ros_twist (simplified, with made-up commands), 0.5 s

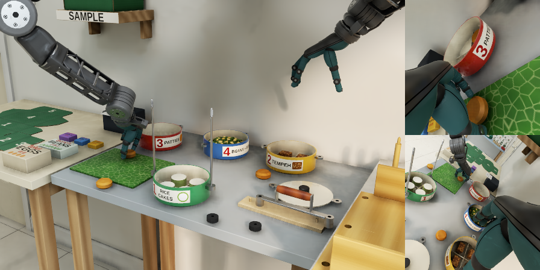R 299 -259 1041, 0 0 -100, 0 100 0, 96, tips 15 -12 123, 21 106 124, 4 106 125, -13 107 122. L 172 286 787, -6 27 -96, -97 -26 -2, 34, tips 15 -13 124, 15 -81 125, 7 -44 74, -10 -40 66. Base. Camera -814 -603 1294, 80 50 -33, 53 -85 0

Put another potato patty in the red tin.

right_twist: {linear: {x: 0.000, y: 0.000, z: 0.000}, angular: {x: 0.00, y: 0.00, z: 0.00}}
right_gripper: {position: 0.096}
right_thumb: {thumb_x: 0.000, thumb_y: 0.000, thumb_z: 0.000}
right_index: {index_x: 0.000, index_y: 0.000, index_z: 0.000}
right_middle: {middle_x: 0.000, middle_y: 0.000, middle_z: 0.000}
right_ring: {ring_x: 0.000, ring_y: 0.000, ring_z: 0.000}
left_twist: {linear: {x: 0.000, y: 0.000, z: 0.000}, angular: {x: 0.00, y: 0.00, z: 0.00}}
left_gripper: {position: 0.023}
left_thumb: {thumb_x: 0.001, thumb_y: -0.017, thumb_z: 0.000}
left_index: {index_x: 0.000, index_y: 0.017, index_z: 0.000}
left_middle: {middle_x: 0.000, middle_y: 0.000, middle_z: 0.000}
left_ring: {ring_x: 0.000, ring_y: 0.000, ring_z: 0.000}
cmd_vel: {linear: {x: 0.000, y: 0.000}, angular: {z: 0.000}}
